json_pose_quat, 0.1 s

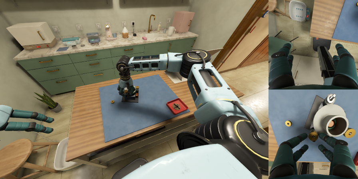R 506 -185 115, 1 0 -100, -12 -99 0, 29, tips 19 -23 131, 19 22 131, -19 22 131, -19 -22 131. L 352 213 296, 0 0 -100, 0 -100 0, 112, tips 19 66 131, 19 -66 131, -19 -66 131, -19 66 131. Base. Head -28 47. Camera 124 -38 578, 60 -33 -73, -47 -88 0
{"right": {"position": [0.506, -0.185, 0.115], "rotation": [0.001, -0.998, 0.058, -0.003], "gripper": 0.029, "thumb": [0.019, -0.023, 0.131], "index": [0.019, 0.022, 0.131], "middle": [-0.019, 0.022, 0.131], "ring": [-0.019, -0.022, 0.131]}, "left": {"position": [0.352, 0.213, 0.296], "rotation": [0.000, 1.000, 0.000, -0.001], "gripper": 0.112, "thumb": [0.019, 0.066, 0.131], "index": [0.019, -0.066, 0.131], "middle": [-0.019, -0.066, 0.131], "ring": [-0.019, 0.066, 0.131]}, "base": [0.000, 0.000, 0.000], "head": [-0.494, 0.812]}

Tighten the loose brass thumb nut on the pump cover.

{"right": {"position": [0.506, -0.184, 0.115], "rotation": [0.001, -0.998, 0.062, -0.002], "gripper": 0.019, "thumb": [0.019, -0.018, 0.131], "index": [0.019, 0.017, 0.131], "middle": [-0.019, 0.018, 0.131], "ring": [-0.019, -0.018, 0.131]}, "head": [-0.491, 0.812]}
